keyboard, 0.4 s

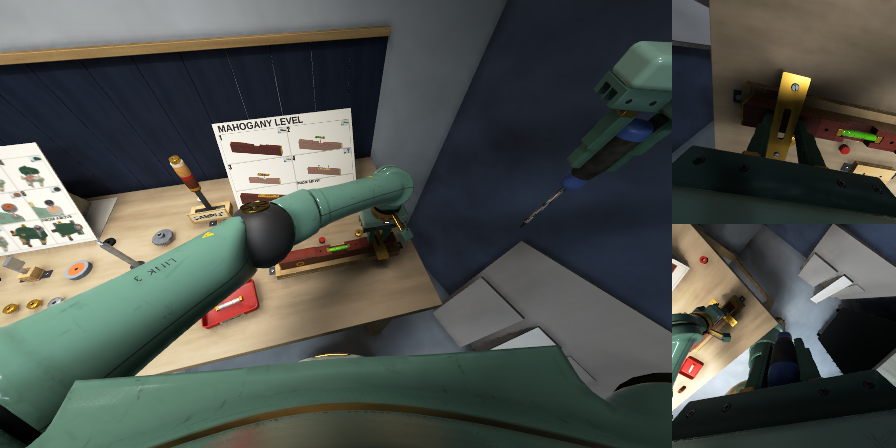R 353 196 248, 2 100 0, 97 -2 -24, 29. L 118 547 344, 1 100 1, -98 1 -20, 31. Base. Head -4 54. Camera 628, 0 81 58, 100 0 0

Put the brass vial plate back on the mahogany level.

R> x29 L> a6 r17 s1 q1 x6
